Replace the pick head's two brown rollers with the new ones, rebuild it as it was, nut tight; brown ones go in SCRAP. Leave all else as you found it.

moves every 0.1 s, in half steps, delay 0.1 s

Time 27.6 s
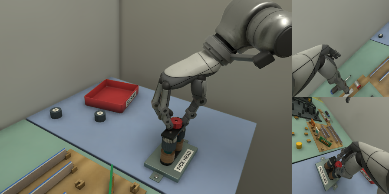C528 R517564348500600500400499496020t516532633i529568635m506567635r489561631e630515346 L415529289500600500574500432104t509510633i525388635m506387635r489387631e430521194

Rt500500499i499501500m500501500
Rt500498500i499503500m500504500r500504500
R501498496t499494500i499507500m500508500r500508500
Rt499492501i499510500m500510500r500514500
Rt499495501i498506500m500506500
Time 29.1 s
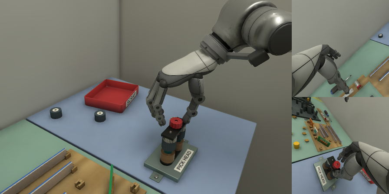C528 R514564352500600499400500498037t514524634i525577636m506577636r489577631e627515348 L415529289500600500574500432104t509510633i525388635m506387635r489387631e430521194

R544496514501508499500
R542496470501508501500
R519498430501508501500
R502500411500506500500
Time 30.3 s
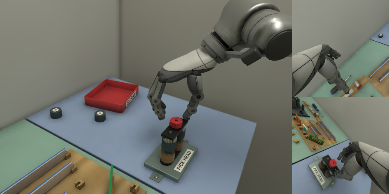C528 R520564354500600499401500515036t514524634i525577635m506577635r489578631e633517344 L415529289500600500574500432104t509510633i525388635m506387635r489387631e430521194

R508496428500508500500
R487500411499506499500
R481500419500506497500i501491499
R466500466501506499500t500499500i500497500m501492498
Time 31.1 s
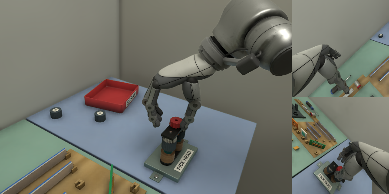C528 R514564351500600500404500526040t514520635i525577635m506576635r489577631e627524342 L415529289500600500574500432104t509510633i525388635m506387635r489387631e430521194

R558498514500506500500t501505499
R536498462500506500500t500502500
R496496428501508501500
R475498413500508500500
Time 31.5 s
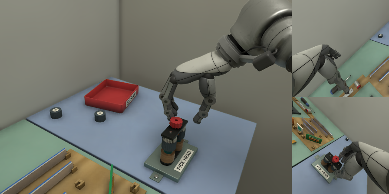C528 R521564347499600500405499532040t514525634i524585636m506577635r489577631e633525338 L416528289500600500574500432104t509510633i525388635m506387635r489387631e430521194

R469500422499506499500i500491499
R462500470500506500500
R460498528500506500500i500499500
R487498573500508500500
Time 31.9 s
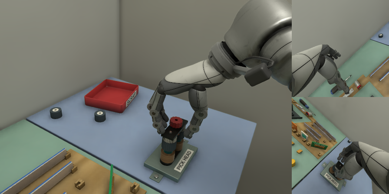C528 R513564342500600500407500537035t514525634i525576635m506577635r489578631e623532337 L415528288500600500574500432104t509510633i525388635m506387635r489387631e430521194

R522498587500508500500i500501500
R554498556500508500500
R561500508500506500500t501505499
R528498458503508500500
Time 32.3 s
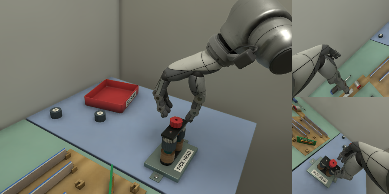C528 R521564353500600499409500542036t514525634i525577635m506577635r489577631e632526338 L415529289500600500574500432104t509510633i525388635m506387635r489387631e430521194

R486496427503508500500t500500499
R463498416500506500500t500499500
R460500426499506499500i501491499
R460500479499506499500i500497500m501493499
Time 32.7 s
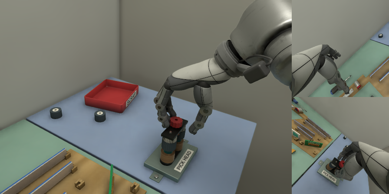C528 R516564340500600500412500548037t514524634i525577635m506579635r488582632e625536333 L415529289500600500574500432104t509510633i525388635m506387635r489387631e430521194

R466498531500506500500
R499496548500508500500i500501500
R532498539500508500500
R533498517
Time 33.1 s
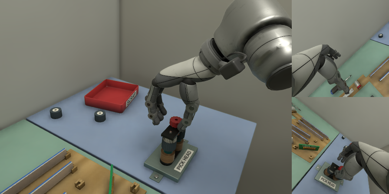C528 R515564347500600500415500552036t514524634i525577635m506576635r489577631e623535335 L415529289500600500574500432104t509510633i525388635m506387635r489387631e430521194

hold
hold
hold
hold
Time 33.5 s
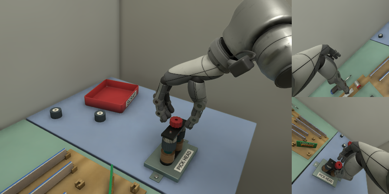C528 R517563347500600500415500553036t514524634i525577635m506576635r489577631e625534335 L415529289500600500574500432104t509510633i525388635m506387635r489387631e430521194

hold
R501498523
R504500542
R528500526
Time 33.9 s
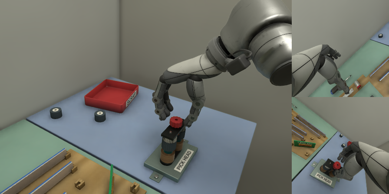C528 R517564352500600500415500553036t514524634i525577635m506576635r489577631e625532336 L415529289500600500574500432104t509510633i525388635m506387635r489387631e430521194

R548498493
R523496455
R482498431
R458500422
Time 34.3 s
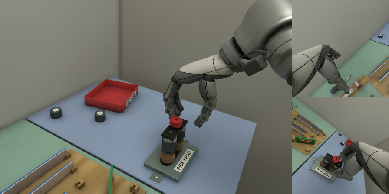C528 R521563346499600500415499553041t514524634i524585636m506577636r489577631e629534333 L416528289500600500574500432104t509510633i525388635m506387635r489387631e430521194

R454500429i501491499
R457498479m501492498
R467498535i500499500
R501498575
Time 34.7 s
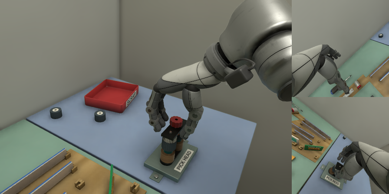C528 R512564342500600500415500553036t514524634i525576635m506576635r489578631e619538334 L415529288500600500574500432104t509510633i525388635m506387635r489387631e430521194

R538498582m500501500
R562498548
R561500502t501505500e562474490
R524498457
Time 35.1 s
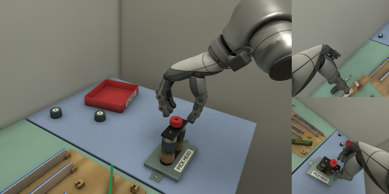C528 R522564352500600500415500553037t514524634i525576635m506577635r489577631e631531335 L416529289500600500574500432104t509510633i525388635m506387635r489387631e430521194

R481498430
R457498421
R454498429i501491499
R458498480i500497500m501492499
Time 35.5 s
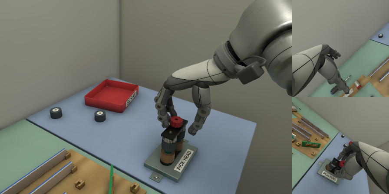C528 R516564340500600500415500553037t514525634i525577635m506579635r488582632e623538332 L415529289500600500574500432104t509510633i525388635m506387635r489387631e430521194

R467498535i500499500r501495499
R501498575i500501500m500499500
R538498582
R562498548
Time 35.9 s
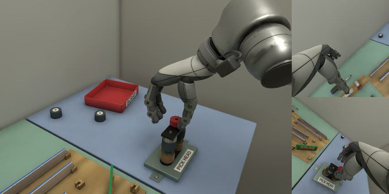C528 R515563351500600500415500553040t514520635i525577635m507576635r489577631e623533336 L415529289500600500574500432104t509510633i525388635m506387635r489387631e430521194

R561500500
R523498455
R480498431
R457498421
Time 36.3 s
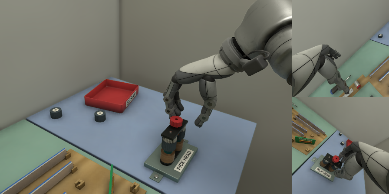C528 R521563346499600500415499553040t514525634i525585636m506577635r489577631e628534332 L416528289500600500574500432104t509510633i525388635m506387635r489387631e430521194

R454498429i500491499
R460498479
R468498534i500499500
R502498574
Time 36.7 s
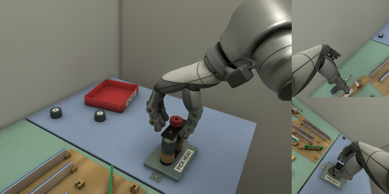C528 R512563342500600500415500553035t514525634i525576635m506577635r489577631e619538333 L415529288500600500574500432104t509510633i525388635m506387635r489387631e430521194

R539500581e549454524
R561498549i500501500
R555498505
R517498458
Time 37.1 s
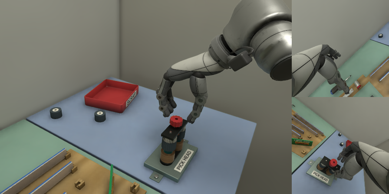C528 R522563352500600500415500553036t514524634i525577635m506577635r489577631e630530335 L416529289500600500574500432104t509510633i525388635m506387635r489387631e430521194

R477498431
R457498424
R457498432i500494500
R465498481i500498500
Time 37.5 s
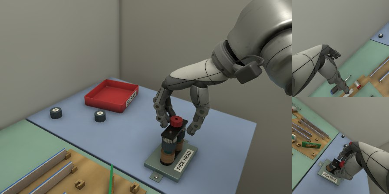C528 R515563339500600500415500553037t514525634i525577635m506578635r489580632e622538332 L415529289500600500574500432104t509510633i525388635m506387635r489387631e430521194

R477498530
R507498548
R532496539
R529496519
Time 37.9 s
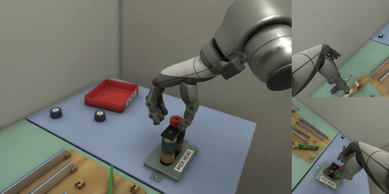C528 R515563347500600500415500553035t514525634i525576635m506577635r489577631e623535334 L415529289500600500574500432104t509510633i525388635m506387635r489387631e430521194

R513496504
hold
hold
hold
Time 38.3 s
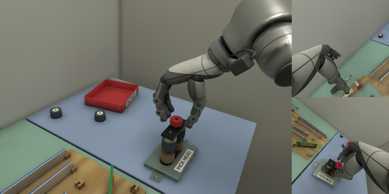C528 R517563347500600500415500553035t514525634i525576635m506577635r489577631e625534334 L415529289500600500574500432104t509510633i525388635m506387635r489387631e430521194

hold
Rt501504500i500497500m500497500r500497500
Rt501507500i500493500m500493500r500493500
Rt502510500i500490500m500490500r500491500
Rt500501500i500498500m500499500r500494500
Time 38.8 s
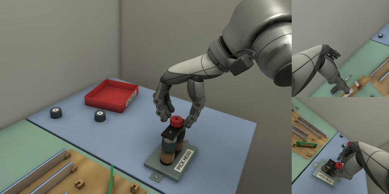C528 R517563347500600500415500553026t515530634i525572635m506572635r489573631e625534334 L415529289500600500574500432104t509510633i525388635m506387635r489387631e430521194

Rt500505498i499498499m500500499r500496500
Rt501513496i499496498m500499499
Rt502520494i499491497m500496498
Rt501518495
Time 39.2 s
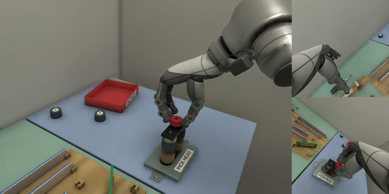C528 R517563347500600500415500553021t516533634i525569635m506570635r489567631e625534334 L415529289500600500574500432104t509510633i525388635m506387635r489387631e430521194

R500498500500492500500t501518495i499490498m500496499r500499500
R500498500500478500500t501517495i499490497
R499492499500474500500t501517494
R499482499t501517495
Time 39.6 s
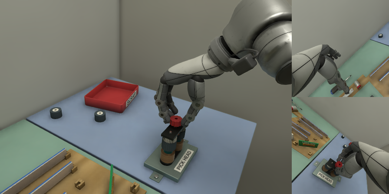C528 R517563347500600500410500544019t516534634i525568635m507569635r489566631e627531337 L415529289500600500574500432104t509510633i525388635m506387635r489387631e430521194

R500470497t501517494
R500460497t501517494m500496498
R492464500t501517495
R476476502500502500500t501516495m500495498
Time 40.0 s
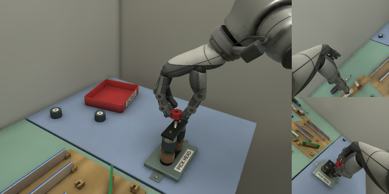C528 R517557347500600500409500541019t516535633i525569635m507570635r489566631e625527340 L415529289500600500574500432104t509510633i525388635m506387635r489387631e430521194

R452488507500508500500t501516495
R430500511500512500500t501516495
R417514512500512500500t501516495
R418528511501510501500t501516495
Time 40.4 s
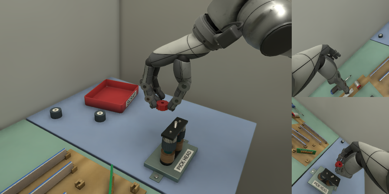C528 R505556350500600499411501546019t516534633i525569635m507570635r489566631e610532342 L415529289500600500574500432104t509510633i525388635m506387635r489387631e430521194

R434546509501510501500t501516495
R451568506501508501500t501516495
R468582502501506501500t501516495
R483586501t501516495
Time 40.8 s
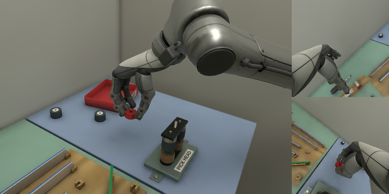C528 R491567352500600499414501552019t516534633i525569635m507570635r489566631e599539338 L415529289500600500574500432104t509510633i525388635m506387635r489387631e430521194

R493578502t501516495
R500566500t501516495
R503548497t501516495e502512486
R501530499t501516495e501506493
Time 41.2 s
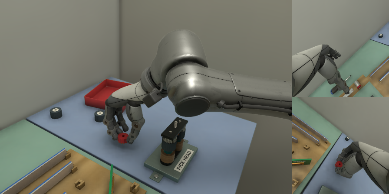C528 R489583352500600499415501552019t516534633i525569635m507570635r489566631e599543333 L415529289500600500574500432104t509510633i525388635m506387635r489387631e430521194

R503516500t501516495e498504496
Rt501516495e499502499
Rt501516495
Rt501516495
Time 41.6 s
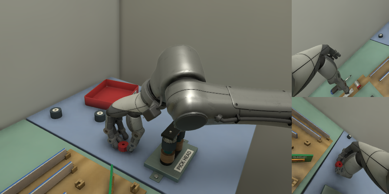C528 R489586352500600500415500553019t516534633i525569635m507570635r489566631e599544332 L415529289500600500574500432104t509510633i525388635m506387635r489387631e430521194

Rt501516495
Rt500508498i499495499m500497499
R501500499t500501500i500499500m500499500
R501502499t500499500i500501500m500501500r500501500
hold
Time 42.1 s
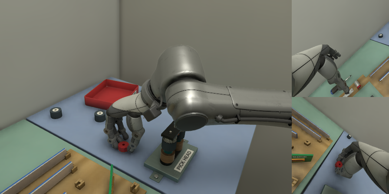C528 R489587352500600500415500553021t516533634i526570635m507570635r489566631e599544332 L415529289500600500574500432104t509510633i525388635m506387635r489387631e430521194

Rt500500499i500501500m500502500r500502500
Rt500500499i500501500m500502500r500502500
R500500497t499496500i500505500m500505500r500505500
R500504497m500503500
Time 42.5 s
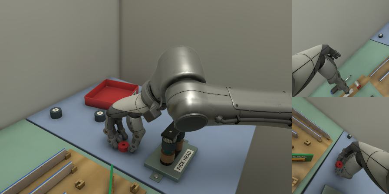C528 R489587352500600500415500553025t515531633i526572635m507573635r489569631e599544332 L415529289500600500574500432104t509510633i525388635m506387635r489387631e430521194

R501506499t499496500i500503500r500504500
Rt499497500r500505500
hold
Rt500498501
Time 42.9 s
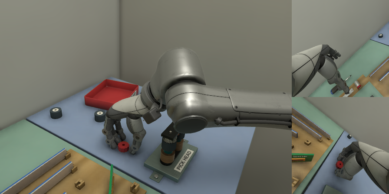C528 R489587352500600500415500552031t515528633i525574635m507575635r489575631e599544332 L415529289500600500574500432104t509510633i525388635m506387635r489387631e430521194

Rt500498501i500501501
R501494499t499497501i499503501m500501501r500501500
R503480500t499496501
R503450500t500498500
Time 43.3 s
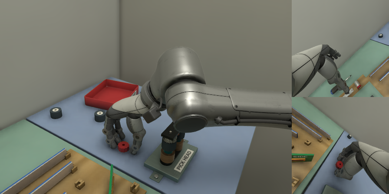C528 R489586352500600500415500553035t514525634i525577636m507576635r489577631e599544332 L415529289500600500574500432104t509510633i525388635m506387635r489387631e430521194

R507418498
R518402495t500501500i500499500
R532400492
R555414488
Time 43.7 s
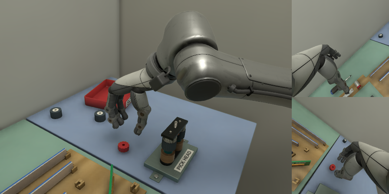C528 R493567352499600500415499553035t514525634i524576636m507576636r489577631e601538338 L415529289500600500574500432104t509510633i525388635m506387635r489387631e430521194

R577440485e563470518
R590468483
R593492483
R576516486
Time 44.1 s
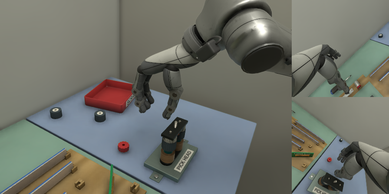C528 R511559348499600500415499552035t514525634i524576636m507576636r489577631e618533338 L415529289500600500574500432104t509510633i525388635m506387635r489387631e430521194

R548536490
R522542494
R507534496
R500520497
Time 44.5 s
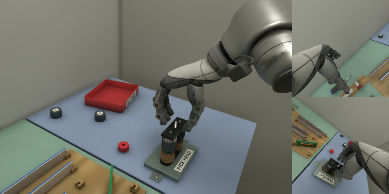C528 R517567347500600500415500552035t514525634i524576636m507576636r489577631e626535334 L415529289500600500574500432104t509510633i525388635m506387635r489387631e430521194

hold
hold
hold
R501498499t501504500i500495500m500496500r500497500
Rt501506500i500493500m500494500r500493500
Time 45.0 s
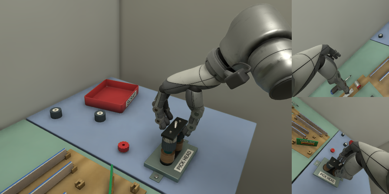C528 R517568347500600500415500553034t514525634i524576636m507576636r489577631e626535333 L415529289500600500574500432104t509510633i525388635m506387635r489387631e430521194

Ri500493500m500494500r500490500
Rt501505500i500493500m500494500r500495500
Rt500502499i500497499m500499499
Rt501506498i500496498m500499499
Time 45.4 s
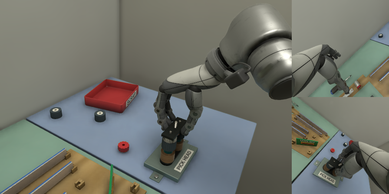C528 R517568347500600500415500552024t515529635i525569636m507570636r489570632e625535333 L415529289500600500574500432104t509510633i525388635m506387635r489387631e430521194

Rt501511497i499494498m500498499r500498499
Rt501513497i499493498m500497499
R501490499t501512497
R501478499t501512498i499492498m499496499
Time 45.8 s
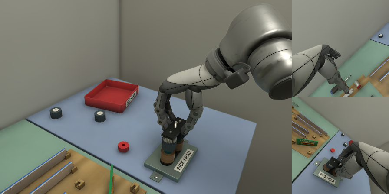C528 R517567347500600500415500552023t515531634i525570636m507570636r489570631e625535333 L415529289500600500574500432104t509510633i525388635m506387635r489387631e430521194

R501462499t501511498
R500448497t501512497
R490448499t501512497r500499500
R472460504t501512497
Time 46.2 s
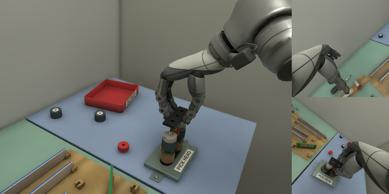C528 R516558348500600500415500553023t515530634i524569636m506570636r489570631e623532337 L415529289500600500574500432104t509510633i525388635m506387635r489387631e430521194

R444478507t501512497
R416496514t501512497
R406520516t501512497r500498499
R413544514t501512497
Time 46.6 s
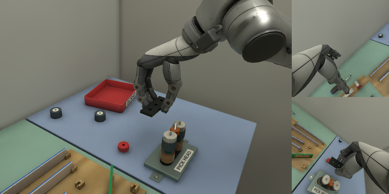C528 R500558351500600499415501553023t515530634i524569636m506570636r489570631e606534341 L415529289500600500574500432104t509510633i525388635m506387635r489387631e430521194

R435566510t501512497
R458586504t500512497r500499500
R477592501t500512497
R492582500t500512497
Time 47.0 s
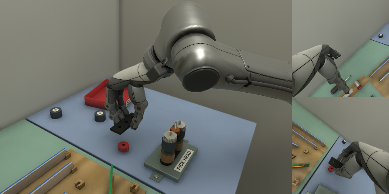C528 R489574352501600499415501553023t515530634i524569636m506570636r489570631e598540337 L415529289500600500574500432104t509510633i525388635m506387635r489387631e430521194

R500562500t500512497
R503542497t500512497e504510487
R503522497t500512497
Rt500512497
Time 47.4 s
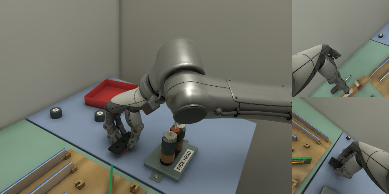C528 R489584352500600500415500553023t515530634i524569636m506570636r489570631e599543333 L415529289500600500574500432104t509510633i525388635m506387635r489387631e430521194

Rt500512497
Rt500512497
Rt500512497m501497499
Rt500506498i500496499m500498499r500499500
R501502499t500499500i500499500m499500500r500499500
Ri500501500m499501500r500501500
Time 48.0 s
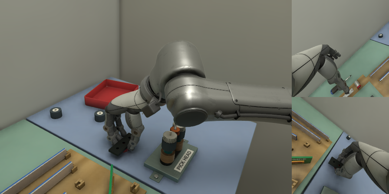C528 R489585353500600500415500553024t515529634i525569636m506570636r489570631e599543333 L415529289500600500574500432104t509510633i525388635m506387635r489387631e430521194

R501500499
Rt500500499i500502500m500502500r500502500
Rt500499500r500502500
R501490499t499495500i500505500m500505500r500505500
R501476499i500506500m501505500r500505500
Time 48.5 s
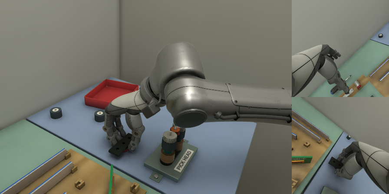C528 R489584352500600500415500553029t515527634i525572636m506573636r489573631e599543333 L415529289500600500574500432104t509510633i525388635m506387635r489387631e430521194

R504450498501498501500t500498500i500504500r500504500
R507422496501494501500
R520406491500484500500
R539406485500474500500
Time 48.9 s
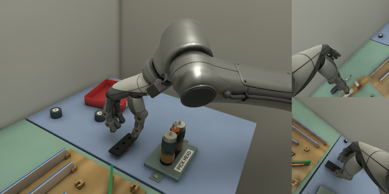C528 R491570352499600501412499548036t514525634i525576636m507577636r489577631e600538339 L415529289500600500574500432104t509510633i525388635m506387635r489387631e430521194

R559424476500468500500
R578450466499464499500
R587478463497462500500
R581504466497462500500
